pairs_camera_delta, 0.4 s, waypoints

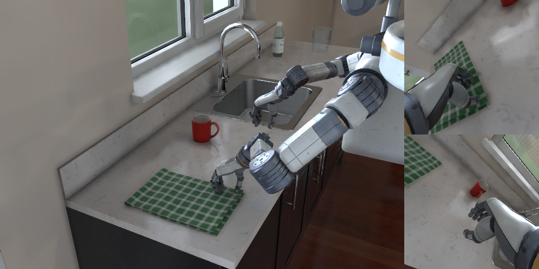R 224 -38 1524, 1 88 48, -89 -20 40, 34, tips 15 22 125, 21 71 125, 4 72 125, -12 71 121, -28 74 109. L 89 177 1384, 2 88 47, 90 19 -40, 35, tips 15 -22 124, 21 -72 126, 4 -72 125, -12 -72 122, -27 -74 109. Camera 1749, -2 -88 -48

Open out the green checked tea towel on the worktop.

R: position x=+0 y=+0 z=+0 grip=-1 thumb thumb_x=+0 thumb_y=+0 thumb_z=+0 index index_x=+0 index_y=+0 index_z=+0 middle middle_x=+0 middle_y=+0 middle_z=-1 ring ring_x=+0 ring_y=+1 ring_z=+0 little little_x=+0 little_y=+0 little_z=+0 | L: position x=+0 y=+3 z=+2 grip=-6 thumb thumb_x=+1 thumb_y=-4 thumb_z=+0 index index_x=+0 index_y=+6 index_z=+0 middle middle_x=+0 middle_y=+5 middle_z=+0 ring ring_x=+0 ring_y=+5 ring_z=+0 little little_x=+0 little_y=+4 little_z=+0
